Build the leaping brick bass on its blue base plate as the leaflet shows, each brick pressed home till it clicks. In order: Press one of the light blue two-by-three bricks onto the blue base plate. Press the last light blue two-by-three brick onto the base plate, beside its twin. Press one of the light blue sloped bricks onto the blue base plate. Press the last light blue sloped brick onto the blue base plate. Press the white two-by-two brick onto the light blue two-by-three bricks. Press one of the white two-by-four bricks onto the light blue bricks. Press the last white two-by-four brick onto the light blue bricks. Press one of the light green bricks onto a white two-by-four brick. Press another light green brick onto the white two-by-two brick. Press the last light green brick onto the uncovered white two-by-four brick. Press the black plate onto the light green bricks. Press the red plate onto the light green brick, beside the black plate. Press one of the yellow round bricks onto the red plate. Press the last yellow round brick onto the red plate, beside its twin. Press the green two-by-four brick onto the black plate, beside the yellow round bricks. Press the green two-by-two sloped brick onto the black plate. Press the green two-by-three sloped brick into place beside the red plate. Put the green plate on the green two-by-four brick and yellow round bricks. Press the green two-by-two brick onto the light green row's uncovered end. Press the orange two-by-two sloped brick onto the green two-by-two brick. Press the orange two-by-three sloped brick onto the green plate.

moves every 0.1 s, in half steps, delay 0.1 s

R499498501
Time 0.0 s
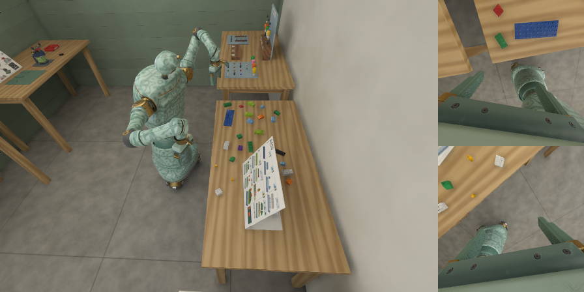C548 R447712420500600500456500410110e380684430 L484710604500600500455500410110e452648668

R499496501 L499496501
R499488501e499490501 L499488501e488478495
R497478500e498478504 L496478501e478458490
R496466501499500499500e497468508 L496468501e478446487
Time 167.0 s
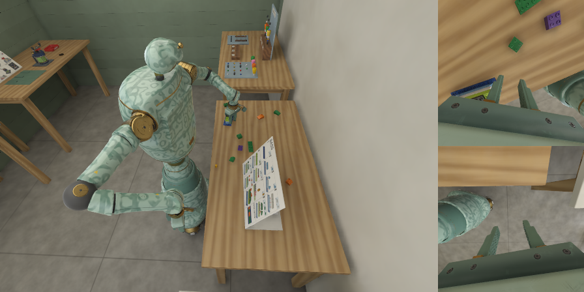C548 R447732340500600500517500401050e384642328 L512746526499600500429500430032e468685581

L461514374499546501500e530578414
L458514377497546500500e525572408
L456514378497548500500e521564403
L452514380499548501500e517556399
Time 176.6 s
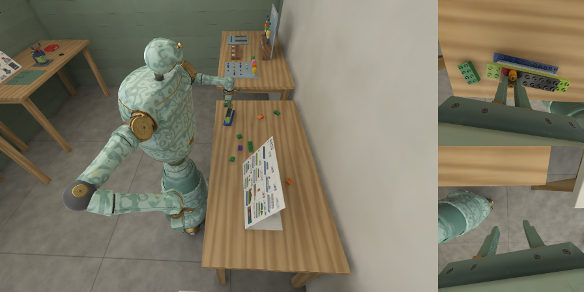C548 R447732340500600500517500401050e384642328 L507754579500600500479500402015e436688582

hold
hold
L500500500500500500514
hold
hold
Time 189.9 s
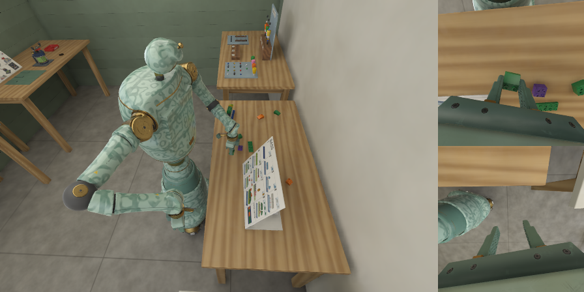C548 R447732340500600500517500401050e384642328 L509760467501600499534501594031e478713536

L495470639503422503500e464460615
L496472637503424503500e461448612
L498474636501426501500e457438611
L501474636501428501500e453426606
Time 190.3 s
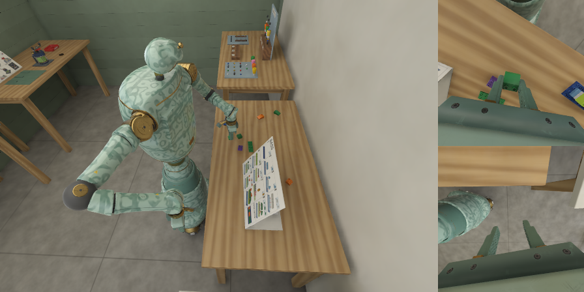C548 R447731340500600500517500401050e384642328 L508752497500600499475501597031e470705559

L501474636501430501500e452416599
L501474633501430501500e447412588
L497476629501432501500e439420570
L494478629503432500500e425436551
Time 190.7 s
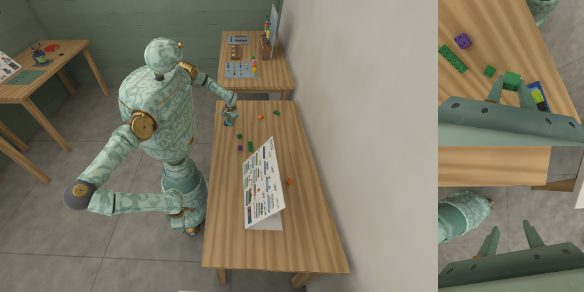C548 R447732340500600500517500401050e384642328 L508746525500600499430501572031e460689580

L488482628503434500500e415462528
L485492615503440500500
L483506593503450500500
L488522556503470500500
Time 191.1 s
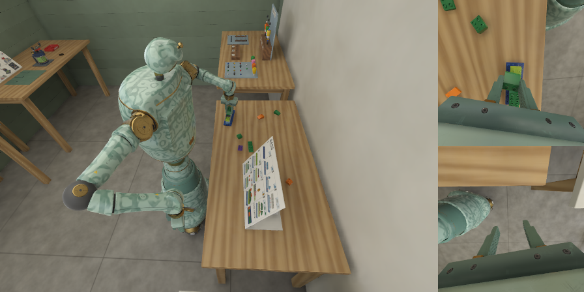C548 R447731340500600500517500401050e384642328 L506743551500600499406500533031e444680587

L494530524500488500500
L498522504
hold
L500502500
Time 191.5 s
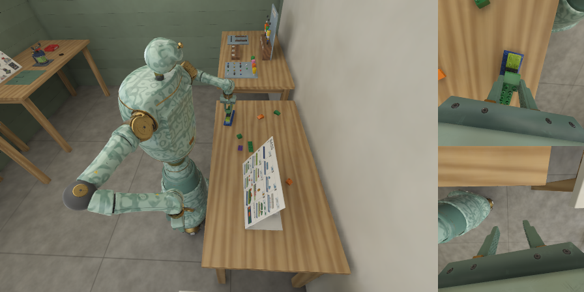C548 R447732340500600500517500401050e384642328 L505747558500600500402500520031e438682586

hold
hold
L500508500
L500518500500498500500
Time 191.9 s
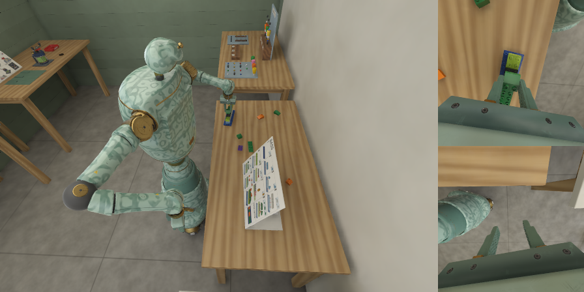C548 R447731340500600500517500401050e384642328 L505748558500600500402500520031e438682585

L501520501
L500518503
L500512503
L501510501
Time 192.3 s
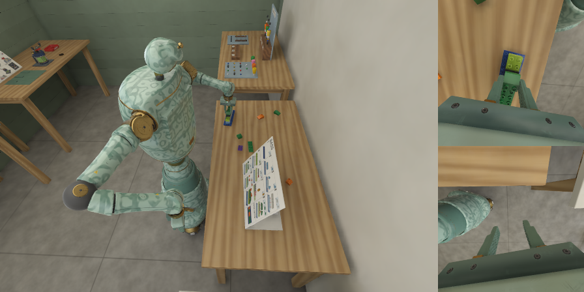C548 R447731340500600500517500401050e384642328 L505752558500600500402500519031e438684584

L501508501
L501506501
L500508500
L500512500
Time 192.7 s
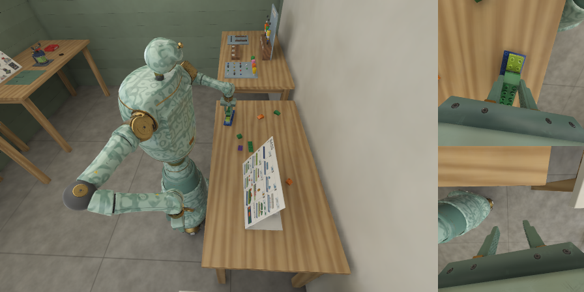C548 R447732340500600500517500401050e384642328 L505753558500600500402500519031e438685584

L500516500
L499516501
L499514501
L499512501500500500500
L499508501
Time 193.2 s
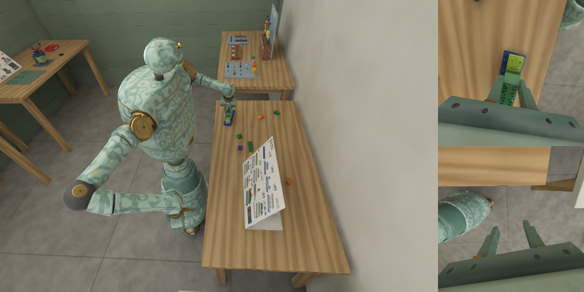C548 R447732340500600500517500401050e384642328 L505754558500600500402500519031e439686584

L500502500e496506496
L500500500
hold
hold
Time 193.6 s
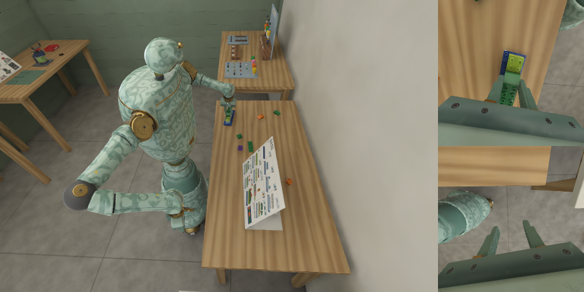C548 R447732340500600500517500401050e384642328 L505754558500600500402500519031e438686583

L499500499500500500514
hold
hold
hold
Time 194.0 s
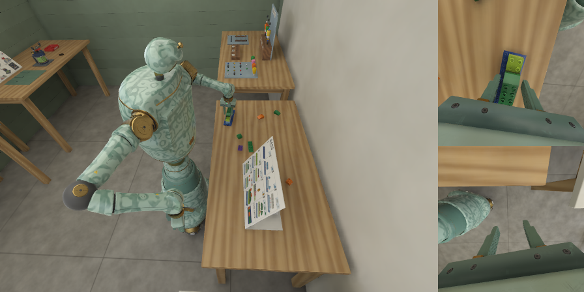C548 R447731340500600500517500401050e384642328 L505754558500600500402500519045e438686583

L499492501499500501504
L499478501
L501456510500494500500
L501432528500486500500
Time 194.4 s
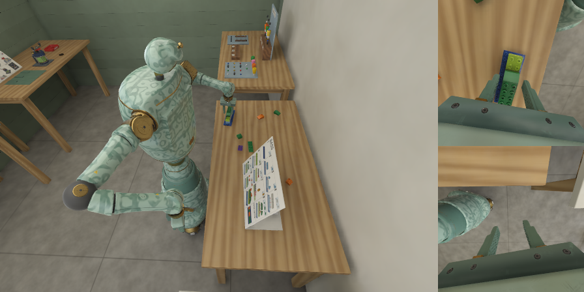C548 R447731340500600500517500401050e384642328 L505751558500600500402500519049e438685584

L504420553500474500500
L506424575500460500500e485464516
L508438590500452500500e485474510
L507458593499448501500e491480508
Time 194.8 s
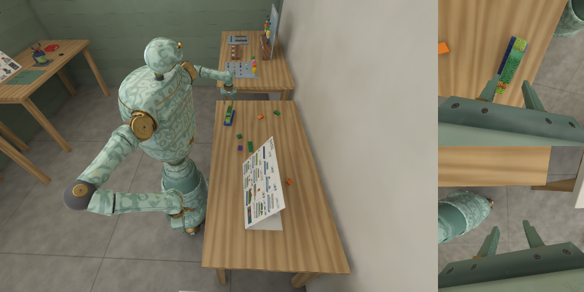C548 R447732340500600500517500401050e384642328 L506736571500600500400500497049e436677588

L505476578501456501500e497486505
L503490554501470501500
L503496530500482500500
hold
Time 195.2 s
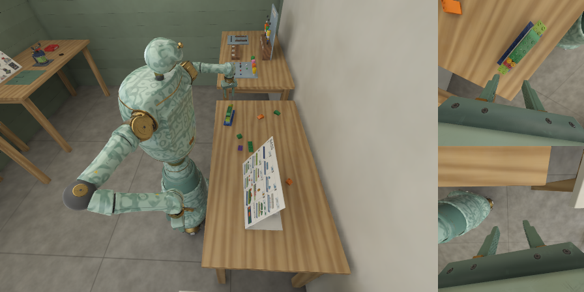C548 R447731340500600500517500401050e384642328 L507731585500600500405500470049e435674589

hold
hold
B501502497
B503506487
B505512472
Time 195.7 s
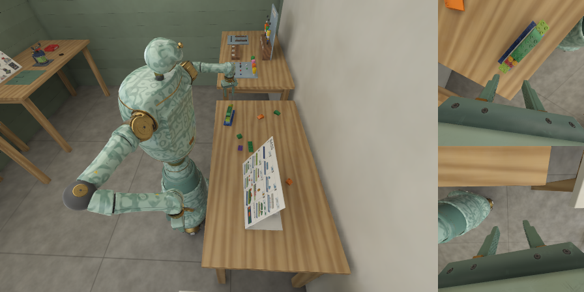C548 R447732340500600500517500401050e384642328 L507731585500600500405500468049e435674589

B508518456
B511524444
B514529434
B516531428
